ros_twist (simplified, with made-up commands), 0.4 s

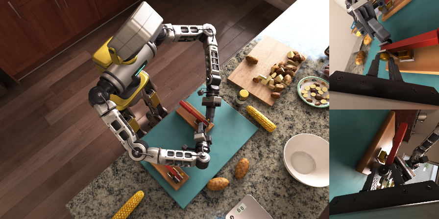R 484 -2 74, -44 81 -40, -54 11 83, 33. L 492 57 71, 41 -81 -41, -58 12 -81, 23. Base. Camera 615 -450 1191, -28 34 -90, 82 57 -4

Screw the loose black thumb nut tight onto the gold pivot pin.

right_twist: {linear: {x: -0.005, y: -0.001, z: 0.000}, angular: {x: -0.39, y: -1.84, z: -0.02}}
right_gripper: {position: 0.033}
left_twist: {linear: {x: 0.004, y: 0.000, z: -0.003}, angular: {x: 0.40, y: 1.84, z: 0.00}}
left_gripper: {position: 0.000}
cmd_vel: {linear: {x: 0.000, y: 0.000}, angular: {z: 0.000}}
